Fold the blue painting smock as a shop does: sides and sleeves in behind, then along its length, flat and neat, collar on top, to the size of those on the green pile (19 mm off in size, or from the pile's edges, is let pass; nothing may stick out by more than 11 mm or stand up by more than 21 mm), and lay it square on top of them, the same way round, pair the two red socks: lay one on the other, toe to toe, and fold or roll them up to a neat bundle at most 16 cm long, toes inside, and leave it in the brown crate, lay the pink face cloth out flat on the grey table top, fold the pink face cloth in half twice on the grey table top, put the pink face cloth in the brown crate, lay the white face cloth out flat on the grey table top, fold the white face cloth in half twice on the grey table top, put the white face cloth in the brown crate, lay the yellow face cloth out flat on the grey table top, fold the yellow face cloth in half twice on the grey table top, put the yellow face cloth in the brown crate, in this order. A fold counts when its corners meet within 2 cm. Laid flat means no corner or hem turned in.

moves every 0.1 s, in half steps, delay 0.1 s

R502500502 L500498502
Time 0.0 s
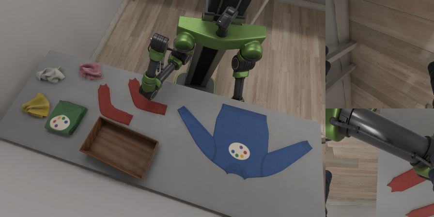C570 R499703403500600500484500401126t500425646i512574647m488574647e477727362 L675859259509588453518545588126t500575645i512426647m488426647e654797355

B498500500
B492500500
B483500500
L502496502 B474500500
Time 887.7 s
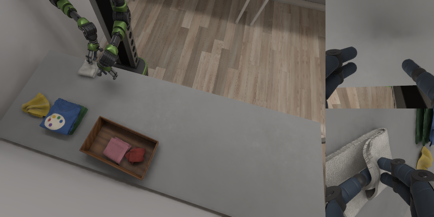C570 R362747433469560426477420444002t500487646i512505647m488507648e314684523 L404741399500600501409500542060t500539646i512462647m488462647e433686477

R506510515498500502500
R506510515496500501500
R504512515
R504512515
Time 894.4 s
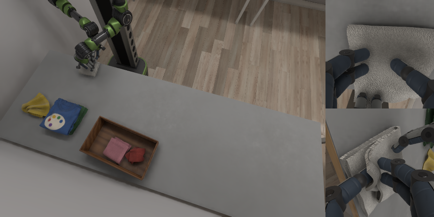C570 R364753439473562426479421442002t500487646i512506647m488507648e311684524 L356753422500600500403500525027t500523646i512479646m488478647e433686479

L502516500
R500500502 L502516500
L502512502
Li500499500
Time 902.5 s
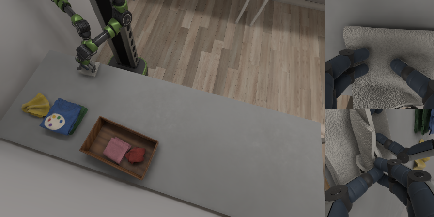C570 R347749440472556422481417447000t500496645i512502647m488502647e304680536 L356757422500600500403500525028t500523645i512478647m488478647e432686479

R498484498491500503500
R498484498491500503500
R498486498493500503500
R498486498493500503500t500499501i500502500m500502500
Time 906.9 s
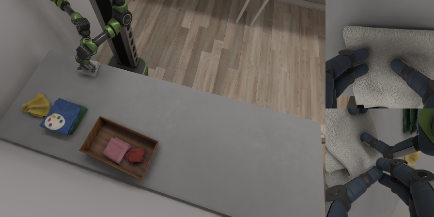C570 R347744439470551419482414453000t500495645i512504646m488504647e302679536 L356757422500600500403500525028t500523645i512478647m488478647e432686479

R497494508506530475500t500485500i500515500m500515500 L504500501502500511500
R497494506507530473500t500490500 L504500501502500511500
R497494506509530473500m500506500 L502500500504500511500
R495494507509530473500 L502500500504500513500
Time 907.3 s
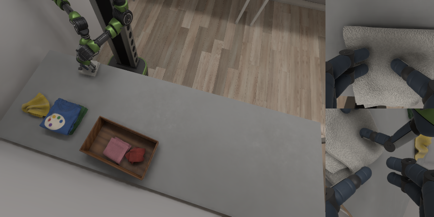C570 R346743440465559427461420454022t500479645i512518646m488518646e304679538 L356757422494600502403494525028t500523645i512478647m488478646e434686480

R495494507509530473500 L504500501504500513500
R495494507507530473500 L504500501502500511500t500499500
R495494507507530473500 L504500501502500511500i500499500
R497494504506530475500 L502500500502500511500
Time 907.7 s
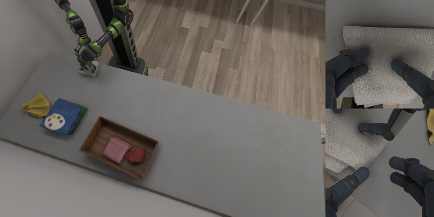C570 R345743442463569437440431460026t500478645i512521646m488521647e307679540 L357756422487599504404486524029t500524645i512478647m488478646e434686481

R498498502508530475500 L502500500502500513500
R498500498508530475500 L502500500502500513500
R498500498508530475500 L504500501504500511500m500500501
R499500496506528475500 L502500500504500511500m500501500
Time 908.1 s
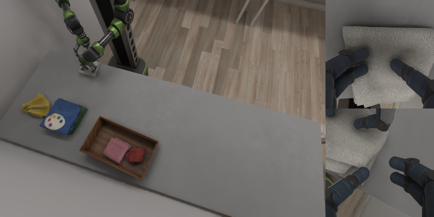C570 R344742442464577448423444470026t500478645i512521646m488521647e310679542 L357756422480598505405480524028t500523645i512478647m488478647e435686483

R498500498506528475500 L502500500504500511500
R498500498506528475500 L502502502502500513500
R498500498508530475500 L504500503502500513500
R496500497508530475500 L504500503502500511500m500499500
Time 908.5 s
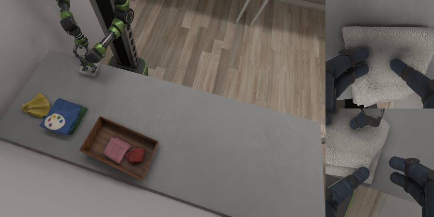C570 R344743442469585458411458483026t500478645i512521646m488521647e315680542 L357756422474596507407473524027t500523645i512478647m488478646e435686483

R496500497506530475500 L504500503504500511500
R496500497506528475500 L504500503504500511500
R498500498506528475500 L502500502504500511500
R499504496506528475500 L502500502502500511500
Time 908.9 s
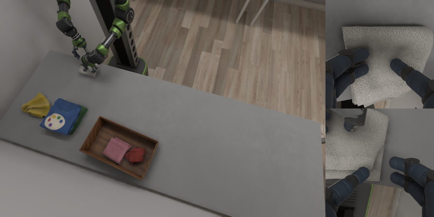C570 R343743441477592469403476500026t500478645i512521646m488521647e320680543 L357755422467594509409465523027t500523645i512478647m488478646e436686484

R499508494506528475500 L502502502502500511500m500499501
R497510491506528475500 L504502503503500509500
R497510491508526477500 L504502501503500509500
R497510493508526477500 L502500500503500509500
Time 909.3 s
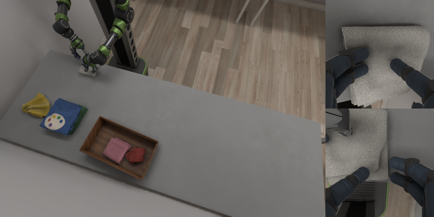C570 R343744440487596476402491517026t500478645i512521646m488521647e324681542 L358755422461592510411460522028t500523645i512478647m488478647e436686484

R499510494506528477500 L502500502503500509500
R499510494506528477500 L502500502503500509500i500499500
R499510494506526477500 L502500502503500509500
R499508496505518483500
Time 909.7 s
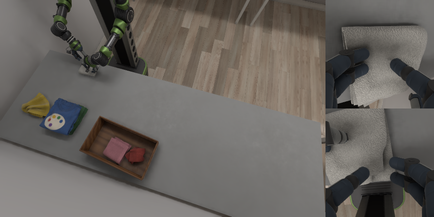C570 R343746439496598481405502531026t500478645i512521646m488521647e326681541 L358755422457590511413456522027t500523645i512478647m488478647e436686485

Lm500499500
hold
hold
R500504500502498500500
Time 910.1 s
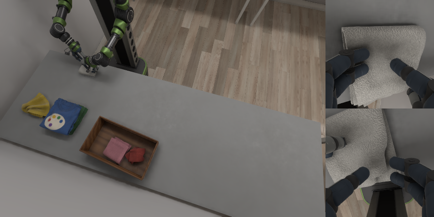C570 R343747439502599484408509539026t500478645i512521646m488521647e328682540 L358755422455589512414453521027t500523645i512478646m488478647e435686484

R500510500504496501500
R500514498504494501500
R500514498504492499500
R500514498504492499500
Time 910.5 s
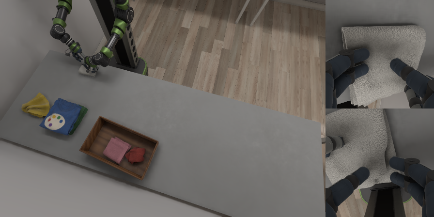C570 R343749438503599486407508536026t500478645i512521646m488521647e328682538 L358755422455589512414453521027t500523645i512478646m488478647e435686484

R500514498506492499500
R500514500
R500512500
R500510500502498500500
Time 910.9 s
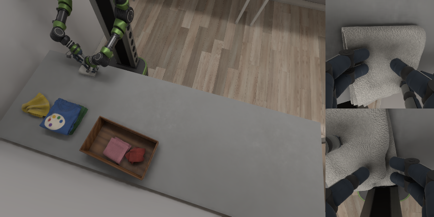C570 R343752438504599489406507533026t500478645i512521646m488521647e328683535 L358755422455589512414453521027t500523645i512478646m488478647e435686484

R500510500
R500510500
R500510502
R502510502502498498500
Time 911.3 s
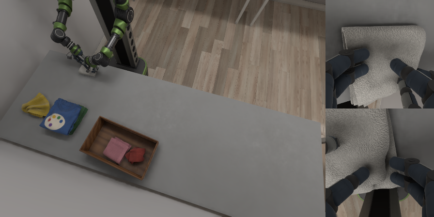C570 R343754438504599490405507532026t500478645i512521646m488521647e328683534 L358755422455589512414453521027t500523645i512478646m488478647e435686484

R502510502 Li500498501
hold
hold
hold
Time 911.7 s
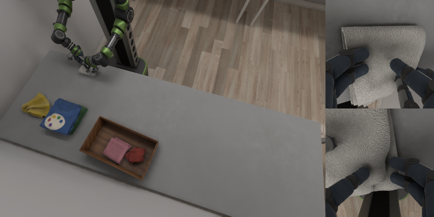C570 R343755438504599491405507531026t500478645i512521646m488521647e328684533 L358755422455589512414453521028t500523645i512478647m488478647e435686484

Rt500503500i500496500m500496500 Lm500498500
Rt500504500m500495500
Ri500495500
Rt500504500i500495500m500495500 Lm500499501
Rt500504500i500495500m500495500 Li500499501
Rt500504500i500495500m500495500
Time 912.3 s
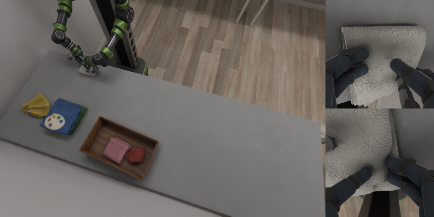C570 R343755438504599491405507531016t500482645i512515647m488515647e328684533 L358755422455588512414453521028t500523645i512478647m488478646e435686484

Rt500504500i500495500m500495500
Rt500505500i500495500m500495500 Li500499500
Rt500505500i500495500m500495500
Rt500505500i500494500m500495500
